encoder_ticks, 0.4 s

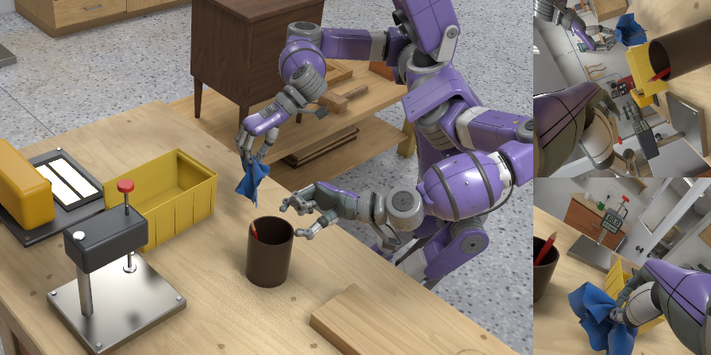R joints 112 2 -84 99 -135 76 -111, 482 200 1080, 18 11 -98, 84 51 21, 0, tips 20 38 125, 21 54 123, 4 51 122, -12 55 121. L joints 68 129 -69 116 39 27 -19, 404 512 1159, 87 38 -31, -40 91 0, 38, tips 15 -11 114, 15 -83 115, 6 -43 74, -10 -40 66. Torso joints 454. Camera 494 1468 1977, -3 -80 -60, -100 -3 9
3326,2072,1094,3170,510,2909,782,0,20,38,125,21,54,123,4,51,122,-12,55,121,2818,3510,1264,3365,2491,2359,1834,38,15,-11,114,15,-83,115,6,-43,74,-10,-40,66,454

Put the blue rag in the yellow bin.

3367,2074,1128,3046,493,2789,694,0,21,47,122,20,45,120,4,51,122,-13,56,121,2818,3510,1264,3365,2491,2359,1834,38,15,-10,114,16,-82,114,6,-43,73,-10,-40,66,454
